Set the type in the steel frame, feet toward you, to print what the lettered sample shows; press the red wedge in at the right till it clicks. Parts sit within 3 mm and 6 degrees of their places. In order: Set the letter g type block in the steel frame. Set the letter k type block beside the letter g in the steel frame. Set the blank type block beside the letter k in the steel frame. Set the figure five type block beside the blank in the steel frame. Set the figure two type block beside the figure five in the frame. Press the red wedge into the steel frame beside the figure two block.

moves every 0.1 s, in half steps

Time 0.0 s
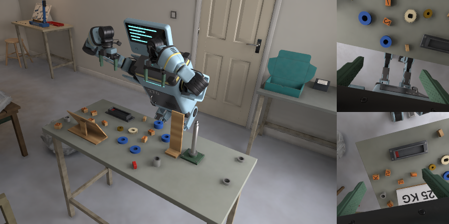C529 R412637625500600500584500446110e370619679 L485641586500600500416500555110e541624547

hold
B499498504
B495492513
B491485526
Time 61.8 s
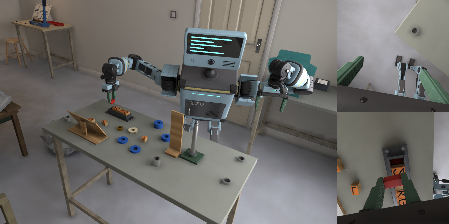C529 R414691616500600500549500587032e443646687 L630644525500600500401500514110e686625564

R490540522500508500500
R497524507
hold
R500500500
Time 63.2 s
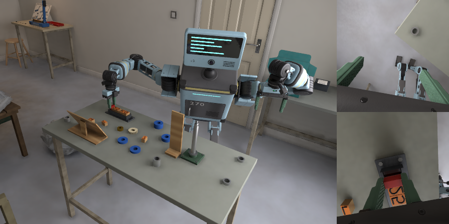C529 R413703619500600500553500585032e445646690 L630644525500600500401500514110e686625564

R500514500
R500512500
R500510500
R500508500
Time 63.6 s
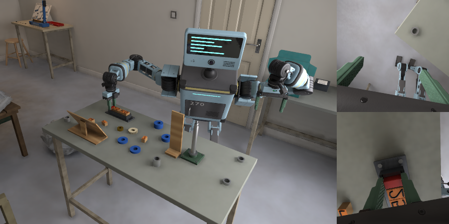C529 R413705619500600500553500585032e445647690 L630644525500600500401500514110e686625564

hold
hold
R501504498
R501502498
R501500498
R501498498
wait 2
R501498498501500498518
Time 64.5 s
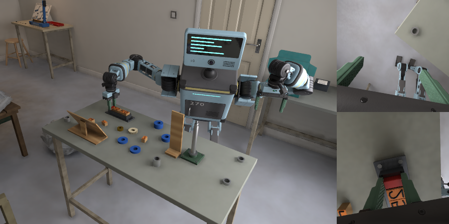C529 R413705620499600501553500585032e445647690 L630644525500600500401500514110e686625564

hold
hold
hold
R500490500
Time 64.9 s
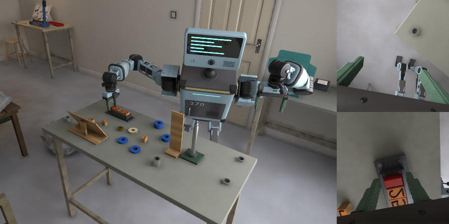C529 R413705619500600501553499585050e445647689 L630644525500600500401500514110e686625564

R500472500
R497450503498500499515e503498503
R495434507e503498503
R486424516500500500523e504492502
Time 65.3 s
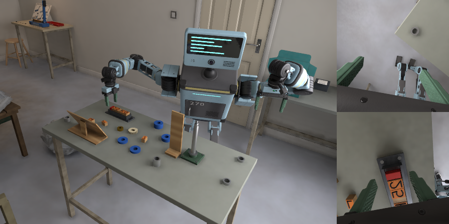C529 R413695620500600500553500585065e445646690 L630644525500600500401500514110e686625564

R477416527e507480503
R474418534500500500516e513468506
R474428534e517456505
R476440531500500500516e515456500
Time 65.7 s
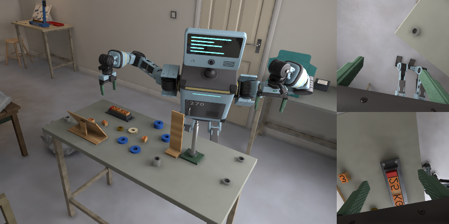C529 R408677627500600500553500585095e448639691 L630644525500600500401500514110e686625564

R479452523
R485470515
R492488508
hold
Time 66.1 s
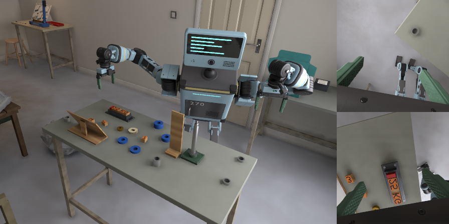C529 R404670631501600500553500585110e449636691 L630644525500600500401500514110e686625564

hold
hold
hold
hold
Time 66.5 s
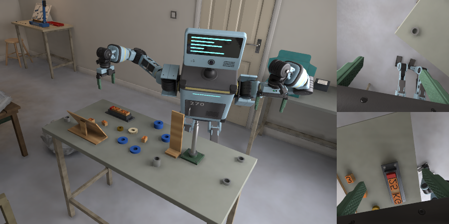C529 R404670631500600500553500585110e449636691 L630644525500600500401500514110e686625564

hold
hold
hold
hold
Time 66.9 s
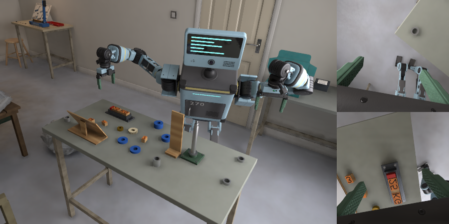C529 R404670631500600500553500585110e449636691 L630644525500600500401500514110e686625564

done
